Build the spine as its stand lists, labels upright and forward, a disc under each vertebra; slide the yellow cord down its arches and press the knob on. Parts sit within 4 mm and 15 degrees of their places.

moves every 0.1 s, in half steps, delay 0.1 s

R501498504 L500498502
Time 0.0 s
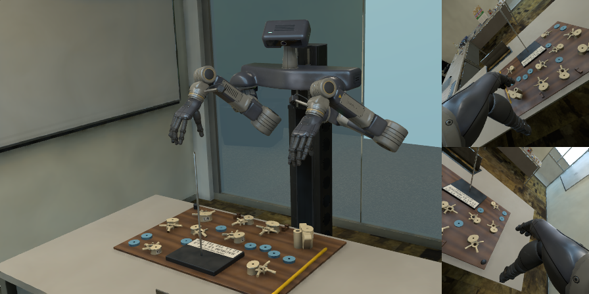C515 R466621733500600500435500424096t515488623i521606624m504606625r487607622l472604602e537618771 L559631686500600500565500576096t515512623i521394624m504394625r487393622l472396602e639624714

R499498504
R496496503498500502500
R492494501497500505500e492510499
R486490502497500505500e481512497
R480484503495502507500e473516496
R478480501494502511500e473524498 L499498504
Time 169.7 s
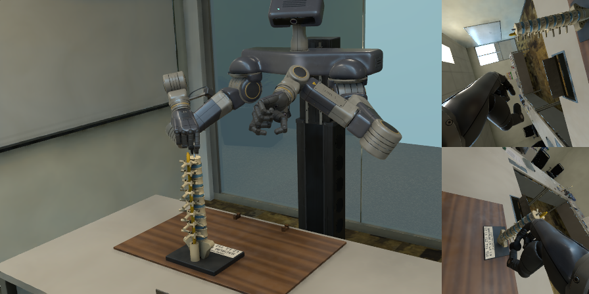C515 R472612658501600501528500404007t519531607i518562609m506545563r490543556l478542551e458613738 L529592614510550414599500512010t518471607i517435608m506457574r490460566l479461560e608604634

R507446418498504502500
R507460416498504500500
R508474420498504500500
R507488430
R504498447498502502500
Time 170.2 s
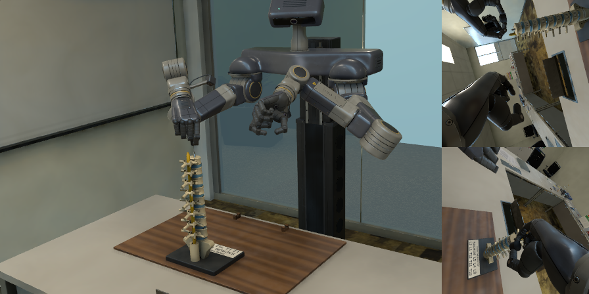C515 R474602637501600500525500403007t519531607i518562609m506545563r490543556l478542551e463599724 L529592614510550414599500512010t518471607i517435608m506457574r490460566l479461560e608604634

R503504465
R501506482
R499502494
hold
hold
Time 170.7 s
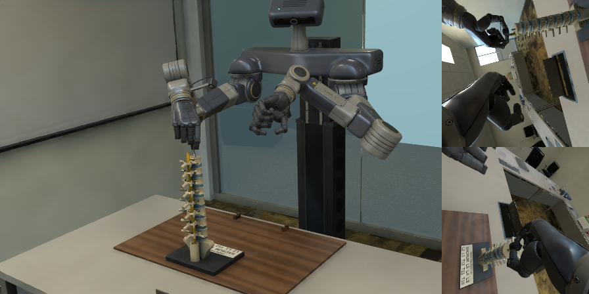C515 R474603630500600500524500403007t519531607i518562609m506545563r490543556l478542551e467595718 L529592614510550414599500512010t518471607i517435608m506457574r490460566l479461560e608604634

R501500504
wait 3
R499498504
hold
R501498504
hold
R501500504
R501504504
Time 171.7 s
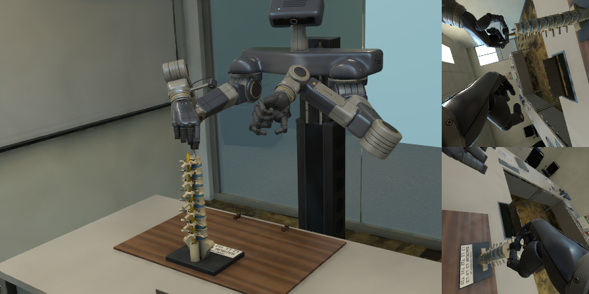C515 R474603630500600500524500403007t519531607i518562609m506545563r490543556l478542551e467595718 L529592614510550414599500512010t518471607i517435608m506457574r490460566l479461560e608604634

R498508502
R498510502
R500510502
R503510504
R503510504
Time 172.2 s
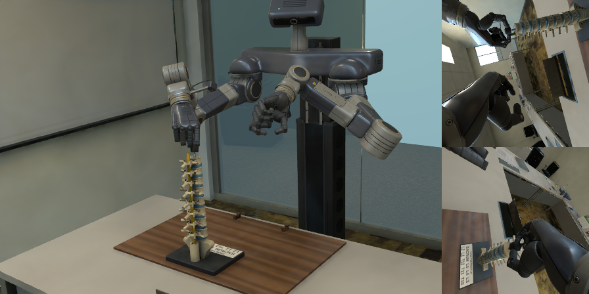C515 R474605630500600500524500403007t519531607i518562609m506545563r490543556l478542551e467597719 L529592614510550414599500512010t518471607i517435608m506457574r490460566l479461560e608604634

R501506504t501525484i506473479
hold
hold
hold
hold
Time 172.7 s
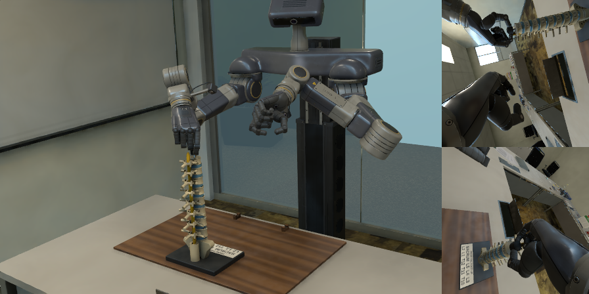C515 R474607630500600500524500403007t517531607i518562609m506545563r490543556l478542551e467598719 L529592614510550414599500512010t518471607i517435608m506457574r490460566l479461560e608604634

R501504504
R501508504
R501514504
R503516504
R501522504
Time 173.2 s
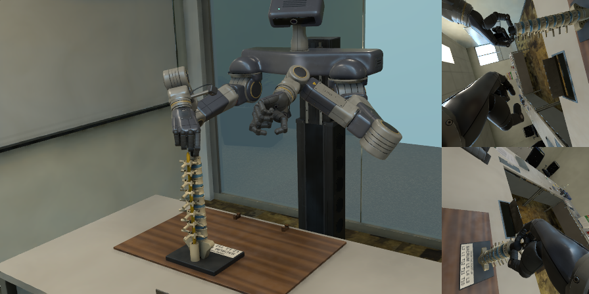C515 R474608630500600499524499403007t517531607i518562609m506545563r490543556l478542551e467599720 L529592614510550414599500512010t518471607i517435608m506457574r490460566l479461560e608604634

R500526502e497508505
R500532502
R500534502t504525484i506473481
R500532502
hold
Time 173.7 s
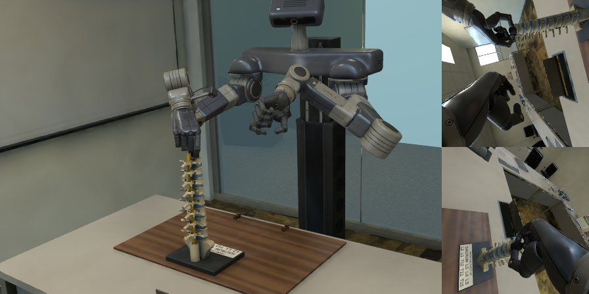C515 R474609630500600498524498403007t516532606i518563607m506545563r490543556l478542551e466600720 L529592615510550414599500512010t518471607i517435608m506457574r490460566l479461560e608605634

hold
R500510502
R500492502
R500488502
hold
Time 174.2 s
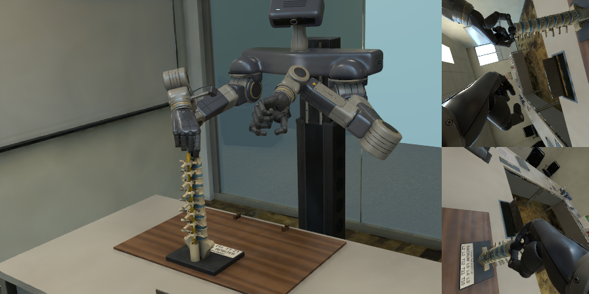C515 R474609630500600500525500403007t516532607i518562608m506545563r490543556l478542551e466599720 L529592614510550414599500512010t518471607i517435608m506457574r490460566l479461560e608605634

hold
hold
R503496504t503520488i504478487
R503500504t501507496i501492496
Rt500499500i500501500
Rt500498500i500502500
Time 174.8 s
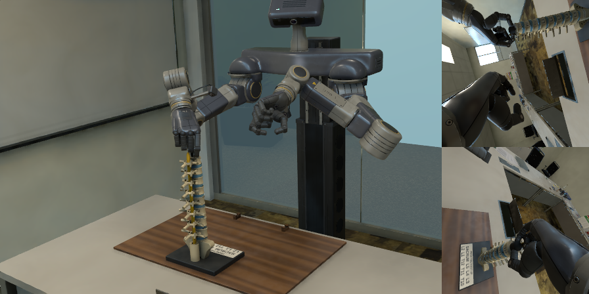C515 R474609630500600499524499403007t517531607i518562609m506545563r490543556l478542551e466599720 L529592614510550414599500512010t518471607i517435608m506457574r490460566l479461560e608604634

Rt500496500i500504500
R500500502t500495501i500504500
R500488502t500496499i499504499m500499505r500498504l500499504
R499474504t500498499m500498507l500499503
R500458510500502498500m500498508r500498507l501498506
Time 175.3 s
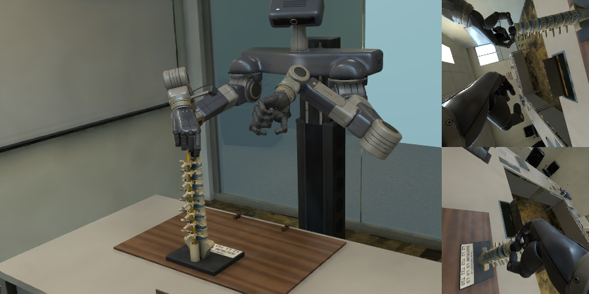C515 R474608630500600500524500403015t516526608i518567608m506545564r490543556l478541551e466598720 L529592614510550414599500512010t518471607i517435608m506457574r490460566l479461560e608604634

R499450520501506496500t501501500m500500506l501499503 L501498504
R496460539503516491500m500501504r500500503
R493476556502526486500r500500502l500500502
R490490564501532482500m500500502r500500502
R490496568501532480500
